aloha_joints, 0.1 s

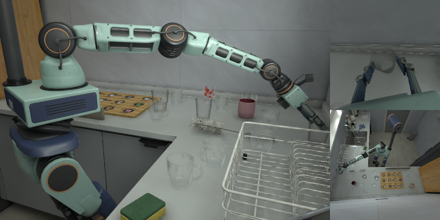R joints 24 87 -39 30 48 25 -6, 755 -520 88, 53 -47 -71, -66 -75 0, 73. Torso joints 380. Base. Camera -272 -868 447, 61 73 -31, 76 -65 -1
[0.427, 1.526, -0.688, 0.527, 0.832, 0.428, -0.113, 0.53, 0.380, 0.000, 0.000, 0.000]

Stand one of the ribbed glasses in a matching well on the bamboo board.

[0.409, 1.443, -0.670, 0.602, 0.825, 0.443, -0.147, 0.42, 0.380, 0.000, 0.000, 0.000]
